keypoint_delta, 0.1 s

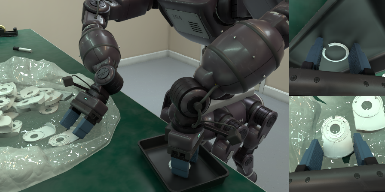R -206 415 656, -57 62 -55, -70 0 72, 60. L 92 422 510, 0 100 0, -48 0 -87, 51. Camera 1188, 0 43 90, 100 1 0

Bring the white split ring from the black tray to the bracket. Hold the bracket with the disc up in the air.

R500501499494501507509502492 L499501499507500510496500491
